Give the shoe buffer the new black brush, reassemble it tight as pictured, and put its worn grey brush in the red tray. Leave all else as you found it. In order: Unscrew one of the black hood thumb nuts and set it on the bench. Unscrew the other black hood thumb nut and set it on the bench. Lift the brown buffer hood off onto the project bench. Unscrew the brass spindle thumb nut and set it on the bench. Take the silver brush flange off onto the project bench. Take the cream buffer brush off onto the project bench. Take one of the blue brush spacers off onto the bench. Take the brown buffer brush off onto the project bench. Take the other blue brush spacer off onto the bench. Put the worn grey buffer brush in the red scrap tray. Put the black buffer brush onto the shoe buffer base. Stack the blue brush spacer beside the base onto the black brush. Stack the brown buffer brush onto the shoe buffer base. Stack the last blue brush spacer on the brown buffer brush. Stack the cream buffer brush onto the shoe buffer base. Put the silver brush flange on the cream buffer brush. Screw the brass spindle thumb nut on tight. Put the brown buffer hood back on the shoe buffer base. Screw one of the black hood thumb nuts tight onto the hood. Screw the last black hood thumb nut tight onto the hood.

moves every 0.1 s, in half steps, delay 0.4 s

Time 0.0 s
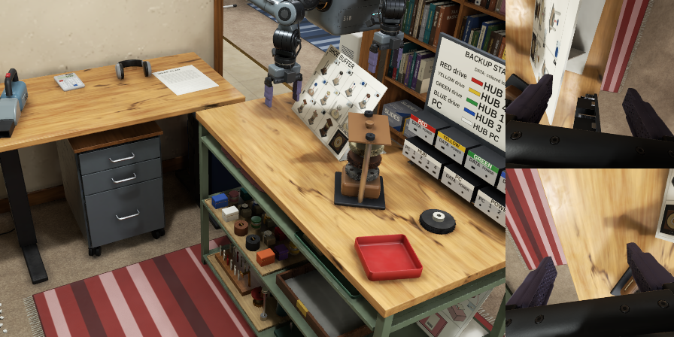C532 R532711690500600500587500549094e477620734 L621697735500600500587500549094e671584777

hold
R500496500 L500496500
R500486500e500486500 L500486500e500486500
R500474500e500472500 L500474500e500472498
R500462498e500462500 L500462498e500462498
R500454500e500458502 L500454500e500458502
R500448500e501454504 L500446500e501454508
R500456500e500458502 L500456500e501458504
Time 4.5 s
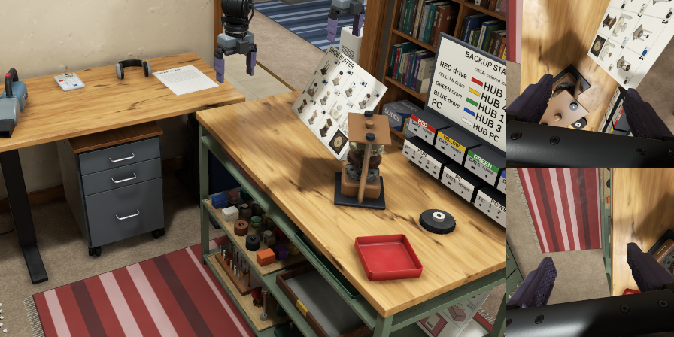C532 R493673650500600500582500558094e436583690 L576659704500600500582500558094e625547752

B503428517
B502427518
B502427518
B502428517
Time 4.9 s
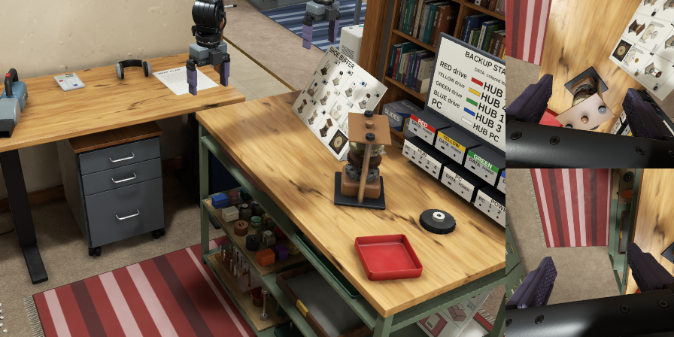C532 R474673628500600500579500562094e416583666 L555659687500600500579500562094e601547737

B503429517
B503431516
B502433516
B502435516
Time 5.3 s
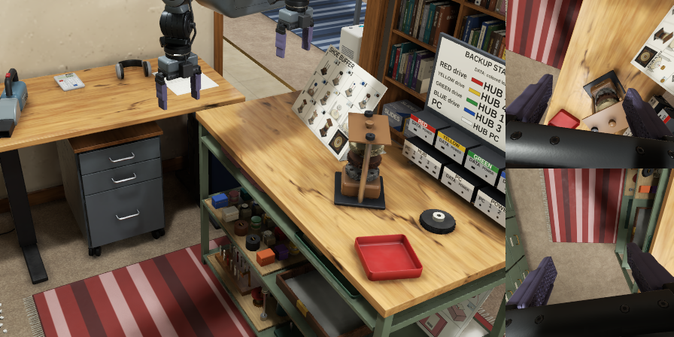C532 R457673605500600500575500566094e397583639 L534659668500600500575500566094e578547721

B502437515
B502440514
B501444513
B501448513
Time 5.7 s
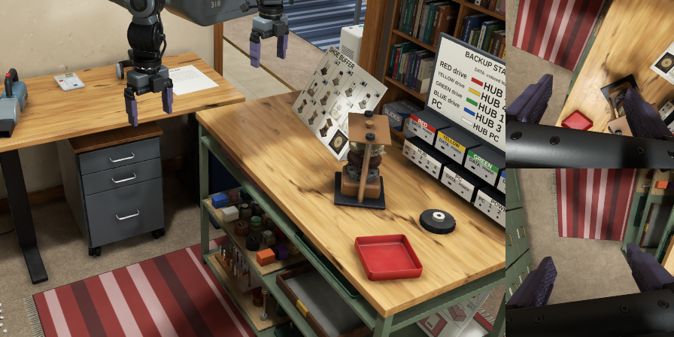C532 R442673582500600500572500570094e380583613 L516659649500600500572500570094e556547704

B501452512
B501456511
B501460509
B501465508
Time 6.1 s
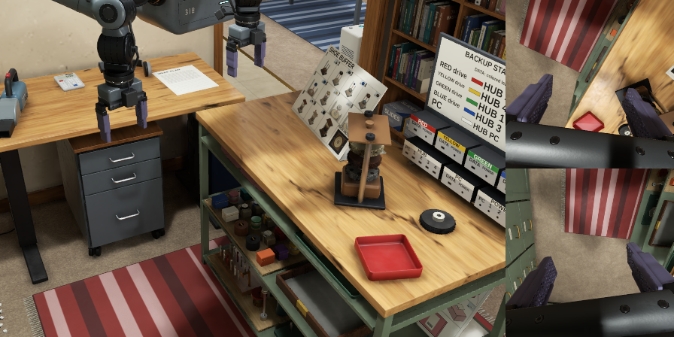C532 R429673562500600500569500573094e366583589 L501659632500600500569500573094e538547688

B501470507
B501476506
B500481505
B500486503
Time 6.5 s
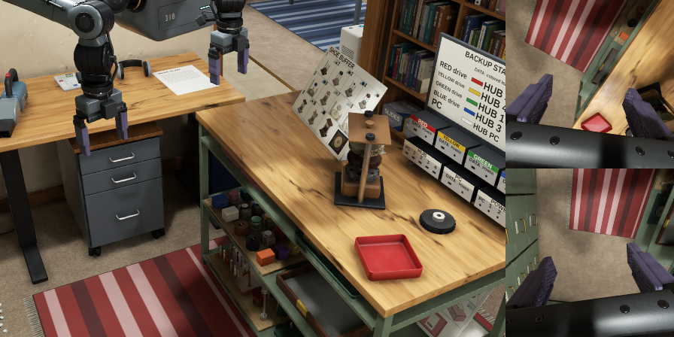C532 R421673547500600500566500575094e356583572 L490659619500600500566500575094e525547676

B500491502
hold
hold
hold
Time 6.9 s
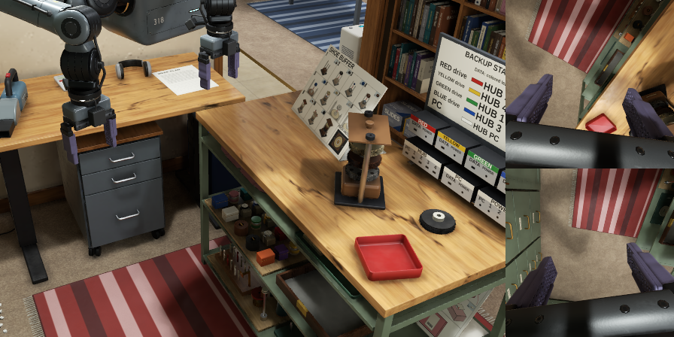C532 R417673539500600500565500576094e351583561 L485659612500600500565500576094e518547669

hold
hold
L504474501500492500460
L514454502500482500460
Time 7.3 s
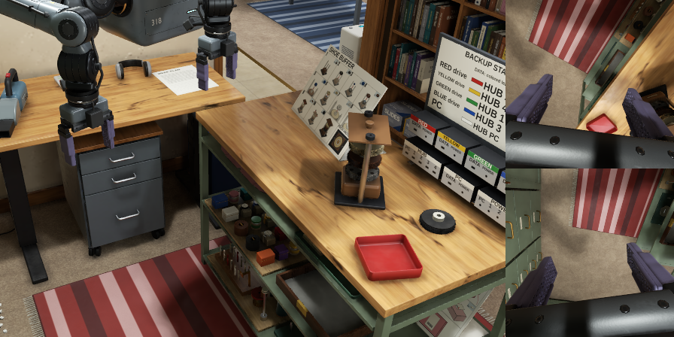C532 R417673538500600500565500576094e350582559 L484659611500600500565500576094e517547668

L554468508500472500460
L593496516500466500500
L616522519500464500500
L622538520500464500466
L623544522500466500500
